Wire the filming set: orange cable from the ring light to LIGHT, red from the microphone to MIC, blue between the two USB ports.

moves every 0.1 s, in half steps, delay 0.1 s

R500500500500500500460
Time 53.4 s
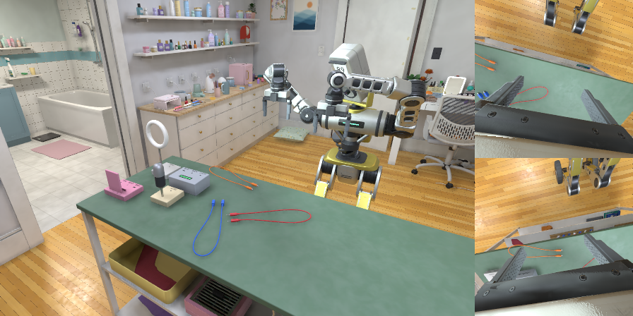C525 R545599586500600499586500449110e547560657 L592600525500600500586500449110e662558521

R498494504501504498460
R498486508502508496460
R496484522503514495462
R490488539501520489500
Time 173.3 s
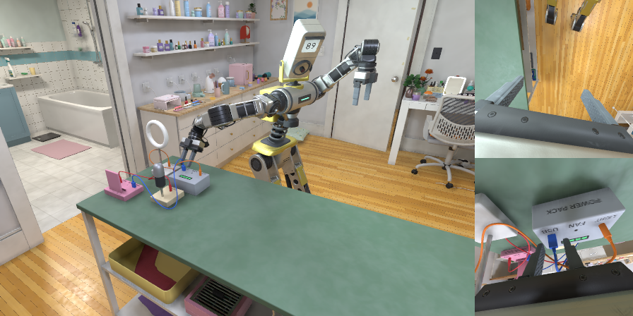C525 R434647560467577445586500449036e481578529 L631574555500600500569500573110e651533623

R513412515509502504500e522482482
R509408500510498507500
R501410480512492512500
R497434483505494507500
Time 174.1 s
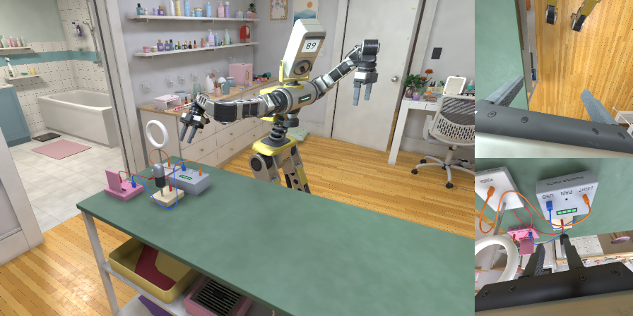C525 R436619563466578447587504450036e485575526 L631574555500600500569500573110e651533623

R504504506497500496500e491508509
Re496504503
hold
R499500502
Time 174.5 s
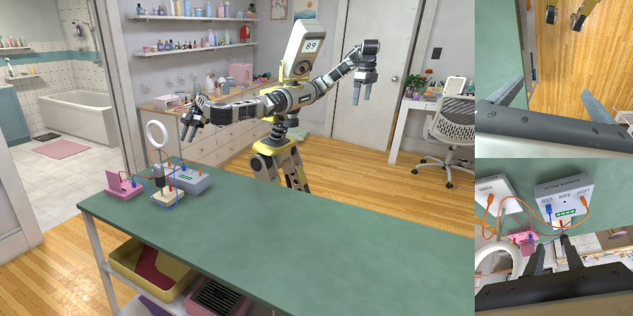C525 R437620565468577444586499450036e482577528 L631574555500600500569500573110e651533623

hold
hold
hold
hold
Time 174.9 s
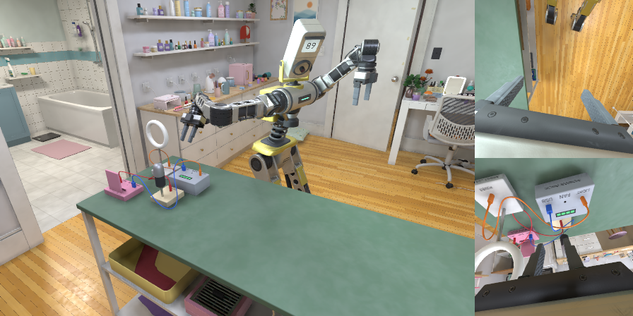C525 R436620565468577445586499450036e481578529 L631574555500600500569500573110e651533623

hold
hold
hold
hold
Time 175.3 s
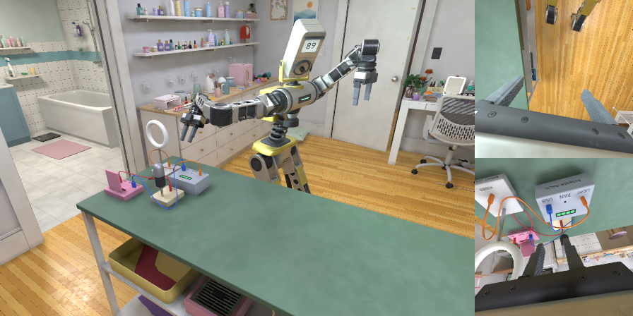C525 R436620565468577445586500450036e481578529 L631574555500600500569500573110e651533623

done
